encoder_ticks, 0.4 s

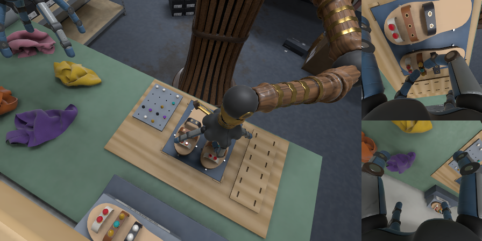R joints 93 92 -67 109 95 -95 -43, 555 -607 350, 28 1 -96, 47 87 14, 195, tips 0 -110 179, 109 0 179, 0 109 179, -109 0 179. L joints 17 79 -83 85 79 -96 80, 714 -39 112, 0 0 -100, -98 -21 0, 20, tips 0 20 162, 142 0 160, 0 -20 162, -142 0 161. Torso joints 264. Camera 945 -174 743, -42 0 -91, -13 99 6
3109,3096,1280,3292,3130,971,1555,195,0,-110,179,109,0,179,0,109,179,-109,0,179,2238,2952,1099,3019,2943,961,2953,20,0,20,162,142,0,160,0,-20,162,-142,0,161,264

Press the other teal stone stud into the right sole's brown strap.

3109,3095,1279,3293,3129,971,1555,195,0,-110,179,109,0,179,0,109,179,-109,0,179,2194,2948,1091,3077,2945,956,3041,21,0,20,163,146,0,158,0,-20,162,-147,0,157,266
